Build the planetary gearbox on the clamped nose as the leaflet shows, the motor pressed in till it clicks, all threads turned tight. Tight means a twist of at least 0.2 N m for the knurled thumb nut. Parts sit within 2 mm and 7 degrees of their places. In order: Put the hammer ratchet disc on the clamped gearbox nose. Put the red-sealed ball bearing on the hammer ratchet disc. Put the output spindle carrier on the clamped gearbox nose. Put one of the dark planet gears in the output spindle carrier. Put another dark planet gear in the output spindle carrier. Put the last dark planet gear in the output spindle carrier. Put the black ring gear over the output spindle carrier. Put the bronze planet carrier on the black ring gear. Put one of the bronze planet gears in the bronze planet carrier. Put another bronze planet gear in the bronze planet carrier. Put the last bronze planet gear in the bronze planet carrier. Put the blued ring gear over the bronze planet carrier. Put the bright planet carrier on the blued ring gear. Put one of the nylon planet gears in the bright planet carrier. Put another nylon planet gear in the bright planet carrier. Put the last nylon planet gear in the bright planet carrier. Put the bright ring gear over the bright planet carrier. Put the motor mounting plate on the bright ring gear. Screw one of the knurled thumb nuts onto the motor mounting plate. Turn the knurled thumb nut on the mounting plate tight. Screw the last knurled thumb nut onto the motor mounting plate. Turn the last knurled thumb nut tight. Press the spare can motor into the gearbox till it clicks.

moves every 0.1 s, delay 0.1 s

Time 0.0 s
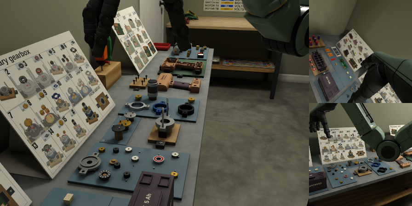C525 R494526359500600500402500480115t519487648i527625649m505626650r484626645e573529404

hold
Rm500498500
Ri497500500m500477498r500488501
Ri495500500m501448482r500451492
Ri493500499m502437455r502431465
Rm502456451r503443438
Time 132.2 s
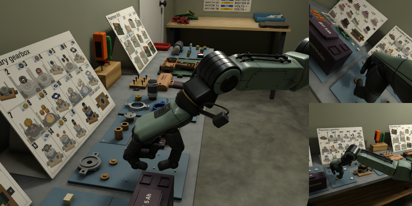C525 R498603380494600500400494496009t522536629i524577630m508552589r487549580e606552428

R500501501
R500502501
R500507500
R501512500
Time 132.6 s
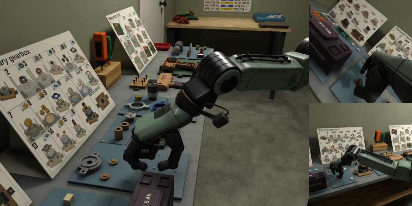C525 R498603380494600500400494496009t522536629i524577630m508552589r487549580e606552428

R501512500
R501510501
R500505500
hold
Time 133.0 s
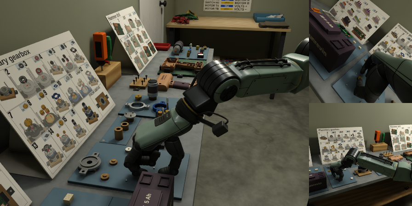C525 R498608380494600500400494496009t522536629i524577630m508552589r487549580e606552429

hold
hold
Rt500503500i500497500
Rt500505500i500496500
Ri500496500
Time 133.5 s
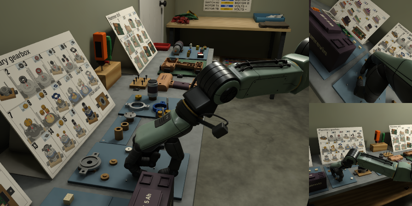C525 R498608380494600500400494496006t522538629i524574630m508552589r487549580e606552429

Ri501496500
Ri501496500
Rt500501500i501496500
Rt500503500i500496500
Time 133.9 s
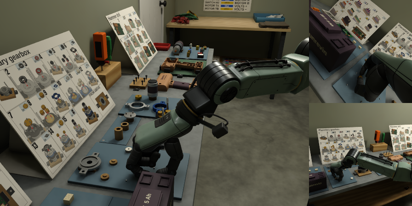C525 R498608380494600500400494496001t522541629i525570630m508552589r487549580e606552429

Rt500500499i499500500
Rt500502498i500498498m500500498r500500498
Rt501504497i501496497m500500496r500500496
R500495500
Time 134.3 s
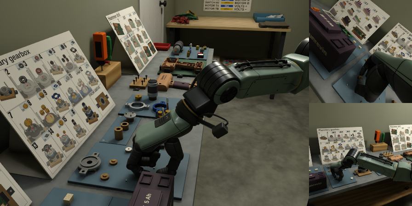C525 R498608380494600500400494496001t522541628i524570630m508552587r487549577e606552429

R500486500t500505498m500500496r500500497
R500484500m500500496r500500497
R500491500m500500496r500500497
Rm500500496r500500497
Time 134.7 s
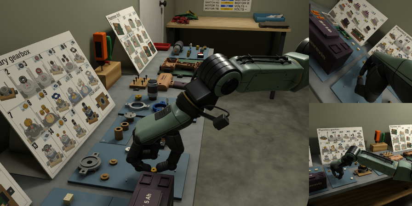C525 R498604380494600500400494496001t522541628i524570630m508552583r487549574e606552429

Rm500500496r500501497
hold
R501492505m500501497r500501497
R502479513500499500500
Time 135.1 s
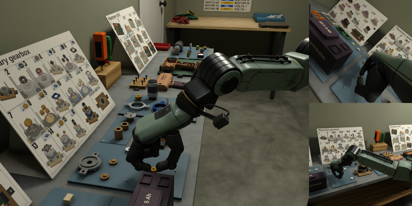C525 R498602381494600500400494496001t522541628i524570630m508553578r487550570e607552429

R504472524500498500500
R506472535500498500500m500501499r500502499
R508475543500497499500
R508477546500497499500
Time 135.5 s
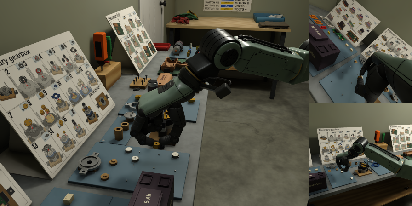C525 R501590395494600499400494493002t522541628i524570630m508554576r487552568e612554435

R508480547500497500500
R509482548500497500500
R509484549500496500500
R509487549500496500500
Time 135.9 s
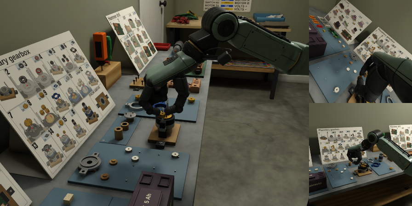C525 R505582416493600498401493487002t522541628i524570630m508554576r487552568e618555440

R507499543
R505516530501499499500
R503525516501499499500
R501524506
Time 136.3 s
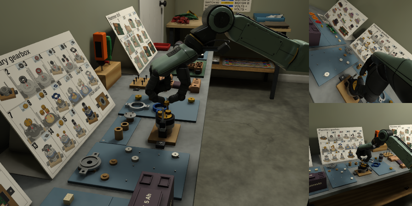C525 R507586429494600498401494484002t522541628i524570630m508554576r487552568e622556442

R500517501
hold
hold
hold
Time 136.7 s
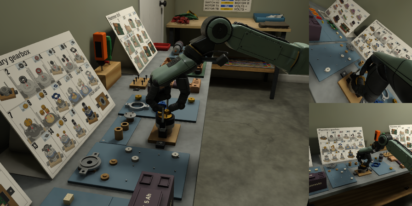C525 R507591430494600498401494484002t522541628i524570630m508554576r487552568e624556442

hold
R500502500
R500503499
R500504499
R500504500
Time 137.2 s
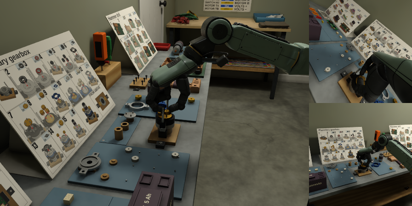C525 R507592429494600498401494485002t522541628i524570630m508554576r487552568e624556442

hold
hold
hold
R500503500
R500505500
